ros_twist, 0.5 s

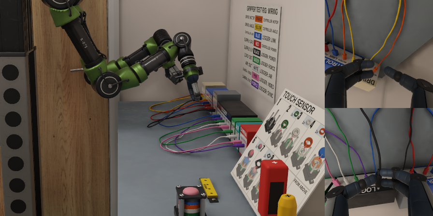R 607 -132 114, 26 7 -96, -2 100 7, 5, tips 0 -12 128, 12 10 130, -12 10 130. L 570 258 111, 44 -3 -90, -31 93 -18, 18, tips 0 18 130, 12 -17 131, -12 -17 131. Base. Camera 299 -1956 527, 9 97 -23, 100 -9 1

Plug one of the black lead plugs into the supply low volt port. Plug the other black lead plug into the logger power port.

right_twist: {linear: {x: 0.000, y: -0.004, z: -0.001}, angular: {x: 0.00, y: 0.00, z: 0.00}}
right_gripper: {position: 0.000}
right_thumb: {thumb_x: 0.000, thumb_y: 0.000, thumb_z: 0.000}
right_index: {index_x: 0.000, index_y: 0.000, index_z: 0.000}
right_middle: {middle_x: 0.000, middle_y: 0.000, middle_z: 0.000}
left_twist: {linear: {x: 0.000, y: -0.004, z: 0.001}, angular: {x: 0.00, y: 0.00, z: 0.00}}
left_gripper: {position: 0.018}
left_thumb: {thumb_x: 0.000, thumb_y: 0.000, thumb_z: 0.000}
left_index: {index_x: 0.000, index_y: 0.000, index_z: 0.000}
left_middle: {middle_x: 0.000, middle_y: 0.000, middle_z: 0.000}
cmd_vel: {linear: {x: 0.002, y: 0.066}, angular: {z: -0.004}}
